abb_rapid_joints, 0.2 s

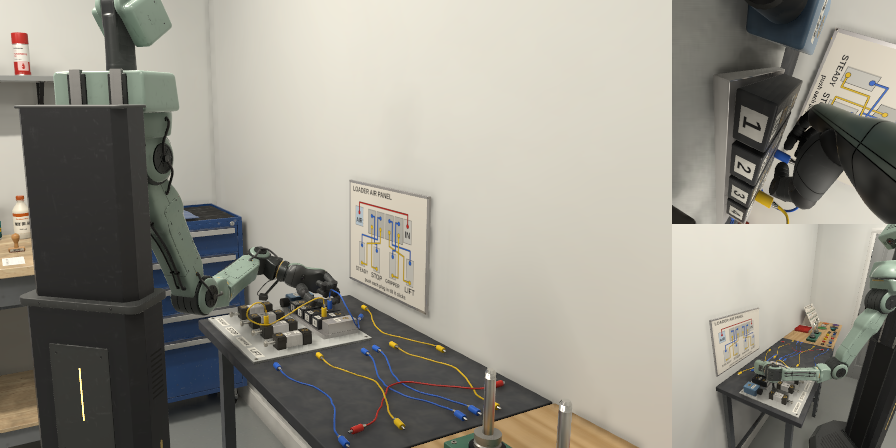R joints 7 21 76 -70 -85 1, 571 -298 59, -58 -73 -36, 80 -60 -6, 13, tips 22 34 129, 23 79 131, 8 53 89, -14 49 79. Torso joints 668. Base. Camera -1187 -768 651, 95 24 -19, 25 -97 0
MoveAbsJ [6.8,21.4,76.2,-70.1,-85.1,0.5], vmax, fine, tool0;
g_MoveTo 12.6;
Set_thumb [22.4,34.1,128.7];
Set_index [23.4,78.9,130.7];
Set_middle [8.1,52.7,89.1];
Set_ring [-13.6,48.5,79.2];
Set_torso [668.4];
Set_base [0.0,0.0,0.0];

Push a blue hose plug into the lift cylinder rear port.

MoveAbsJ [6.0,22.1,76.8,-70.2,-86.3,-0.5], vmax, fine, tool0;
g_MoveTo 13.0;
Set_thumb [22.5,34.2,128.7];
Set_index [23.1,79.1,130.0];
Set_middle [8.1,52.9,88.4];
Set_ring [-13.6,48.5,79.3];
Set_base [0.1,0.0,0.0];
